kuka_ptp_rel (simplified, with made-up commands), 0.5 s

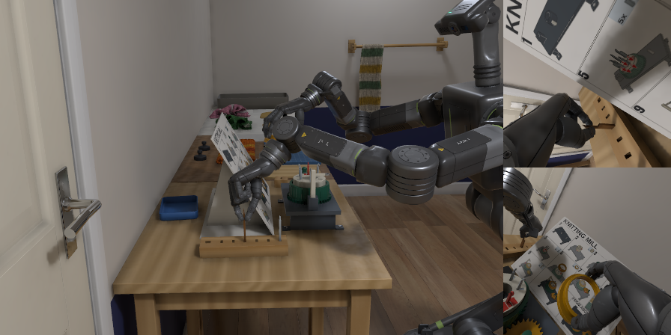R joints 75 34 -44 107 -131 75 -147, 597 -98 206, 28 21 -94, 87 35 34, 78, tips 15 1 124, 24 94 126, 6 95 125, -10 43 56, -22 42 51. L joints 87 31 -70 75 33 -84 35, 691 266 95, 3 41 -91, -100 -6 -5, 0, tips 17 -40 124, 17 -54 125, 6 -45 63, -10 -43 56, -22 -42 51. Torso joints 189. Base. Camera 613 1304 498, 5 -96 -26, -100 -5 -2

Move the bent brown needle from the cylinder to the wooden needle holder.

R: GRIP(63.0)
L: PTP_REL {A1 -1.04, A2 0.01, A3 -0.20, A4 -0.13, A5 -0.68, A6 0.86, A7 0.55}
